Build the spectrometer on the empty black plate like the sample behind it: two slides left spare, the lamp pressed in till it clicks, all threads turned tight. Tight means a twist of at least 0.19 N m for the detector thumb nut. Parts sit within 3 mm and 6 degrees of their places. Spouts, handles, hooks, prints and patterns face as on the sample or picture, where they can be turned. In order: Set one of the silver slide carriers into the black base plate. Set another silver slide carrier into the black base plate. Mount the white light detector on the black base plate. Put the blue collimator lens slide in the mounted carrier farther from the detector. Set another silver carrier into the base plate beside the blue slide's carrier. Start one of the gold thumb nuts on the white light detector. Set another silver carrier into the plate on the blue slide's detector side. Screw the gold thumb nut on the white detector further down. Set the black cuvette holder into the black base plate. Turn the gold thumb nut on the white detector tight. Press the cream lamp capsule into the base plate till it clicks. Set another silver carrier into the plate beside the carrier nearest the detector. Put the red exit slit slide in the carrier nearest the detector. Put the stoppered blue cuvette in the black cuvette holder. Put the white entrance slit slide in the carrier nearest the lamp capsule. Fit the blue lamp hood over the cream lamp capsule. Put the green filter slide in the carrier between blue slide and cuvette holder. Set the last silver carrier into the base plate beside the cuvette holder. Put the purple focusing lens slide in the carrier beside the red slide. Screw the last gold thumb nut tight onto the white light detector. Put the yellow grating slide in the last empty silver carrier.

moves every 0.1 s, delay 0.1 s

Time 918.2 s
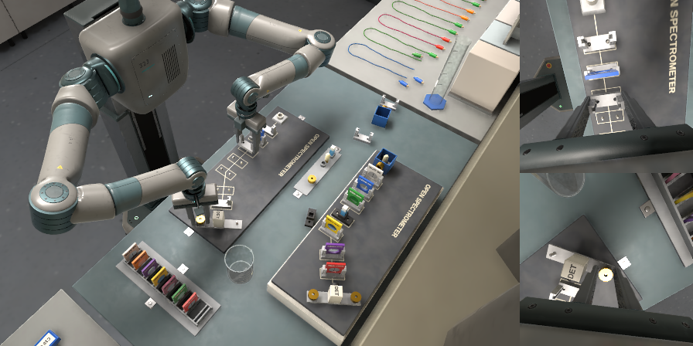C555 R446806413500600500401500485034e377711372 L482804487500600500579500439063e541744546

hold
R500499502 L500499501
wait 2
R500499502500487500500 L501501502
R500499502500473500500e502498500 L501503502501501500500
R500499502500455500500 L501505502
R500498501500443500500 L500505501
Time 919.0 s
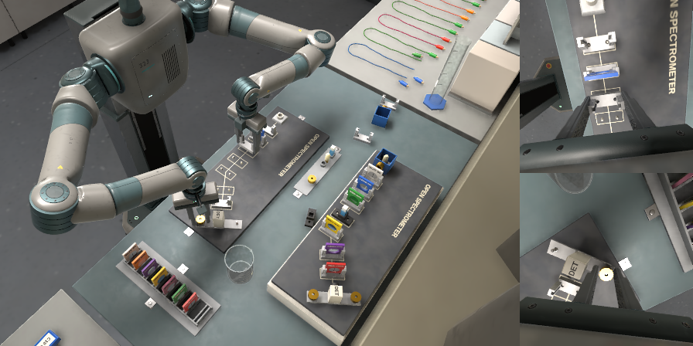C555 R446806413500600500404500472034e378711372 L482804487500600500579500438063e541744547

R499498501500435500500e503499501 L499505501
R499498501500434500500 L499504501
R499499501500442500500e503498501 L499504502
R500499501500454500500 L499504502
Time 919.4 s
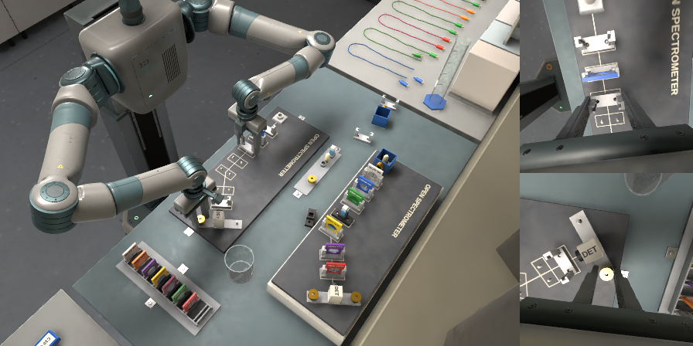C555 R446806413500600500446500416034e378710372 L482806487500600501578500438063e541745547

R500499501500471500500
hold
L500499501
R499499502500499500500 L500499501
